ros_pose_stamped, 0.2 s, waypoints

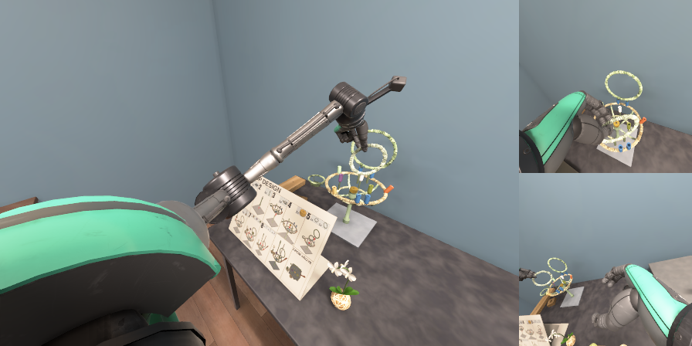R 432 -265 498, 20 81 -55, 97 -23 0, 60, tips 15 9 124, 24 85 125, 7 85 125, -10 40 66, -21 39 60. L 675 260 433, 36 -32 -88, -74 -67 -6, 1, tips 15 -40 124, 23 -56 124, 7 -56 125, -10 -43 56, -22 -42 51. Base. Head 48 28. Camera 92 68 663, 56 66 -50, 74 -67 -5
right_pose: {position: {x: 0.4316, y: -0.2651, z: 0.4976}, orientation: {x: -0.690, y: -0.546, z: -0.374, w: 0.293}}
right_gripper: {position: 0.0603}
right_thumb: {thumb_x: 0.0149, thumb_y: 0.0094, thumb_z: 0.1243}
right_index: {index_x: 0.0238, index_y: 0.0846, index_z: 0.1251}
right_middle: {middle_x: 0.0067, middle_y: 0.0847, middle_z: 0.1249}
right_ring: {ring_x: -0.0097, ring_y: 0.0405, ring_z: 0.0664}
right_little: {little_x: -0.0210, little_y: 0.0388, little_z: 0.0597}
left_pose: {position: {x: 0.6745, y: 0.2595, z: 0.4325}, orientation: {x: 0.882, y: -0.400, z: 0.239, w: 0.072}}
left_gripper: {position: 0.0013}
left_thumb: {thumb_x: 0.0154, thumb_y: -0.0396, thumb_z: 0.1239}
left_index: {index_x: 0.0227, index_y: -0.0562, index_z: 0.1244}
left_middle: {middle_x: 0.0068, middle_y: -0.0556, middle_z: 0.1246}
left_ring: {ring_x: -0.0102, ring_y: -0.0428, ring_z: 0.0560}
left_little: {little_x: -0.0219, little_y: -0.0416, little_z: 0.0511}
base: {forward: 0.0000, left: 0.0000, turn_left: 0.000}
head: {pan: 0.843, tilt: 0.481}

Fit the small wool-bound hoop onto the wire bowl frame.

right_pose: {position: {x: 0.4312, y: -0.2647, z: 0.4980}, orientation: {x: -0.690, y: -0.546, z: -0.374, w: 0.293}}
right_gripper: {position: 0.0606}
right_little: {little_x: -0.0208, little_y: 0.0387, little_z: 0.0597}
left_pose: {position: {x: 0.6831, y: 0.2479, z: 0.4153}, orientation: {x: 0.874, y: -0.415, z: 0.240, w: 0.078}}
left_gripper: {position: 0.0000}
left_thumb: {thumb_x: 0.0175, thumb_y: -0.0636, thumb_z: 0.1129}
left_index: {index_x: 0.0204, index_y: -0.0415, index_z: 0.1177}
left_middle: {middle_x: 0.0052, middle_y: -0.0452, middle_z: 0.1194}
left_ring: {ring_x: -0.0103, ring_y: -0.0431, ring_z: 0.0559}
left_little: {little_x: -0.0214, little_y: -0.0411, little_z: 0.0519}
base: {forward: 0.0001, left: -0.0002, turn_left: 0.000}
head: {pan: 0.842, tilt: 0.480}
